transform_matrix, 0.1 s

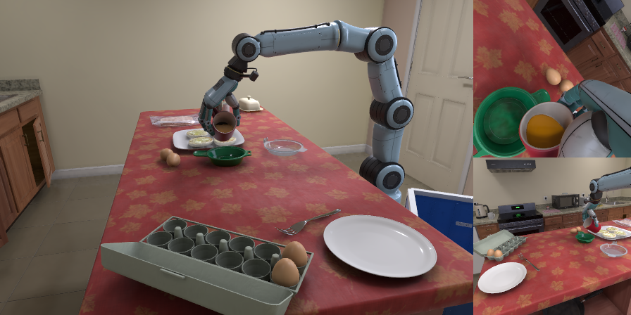R 762 320 1062, -2 -31 -95, 73 64 -23, 70, tips 17 12 148, 25 99 149, 4 101 149, -15 95 144, -33 96 130. Camera 298 1284 1344, 37 -86 -35, -92 -39 -1
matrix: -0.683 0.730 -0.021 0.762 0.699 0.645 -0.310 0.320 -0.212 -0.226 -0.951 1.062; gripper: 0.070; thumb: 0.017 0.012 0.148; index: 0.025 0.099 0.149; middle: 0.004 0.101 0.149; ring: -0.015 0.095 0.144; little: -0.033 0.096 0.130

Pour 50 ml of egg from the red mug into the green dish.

matrix: -0.647 0.755 0.104 0.760 0.633 0.608 -0.479 0.324 -0.425 -0.244 -0.872 1.057; gripper: 0.055; thumb: 0.018 0.042 0.144; index: 0.024 0.083 0.147; middle: 0.005 0.089 0.147; ring: -0.015 0.092 0.144
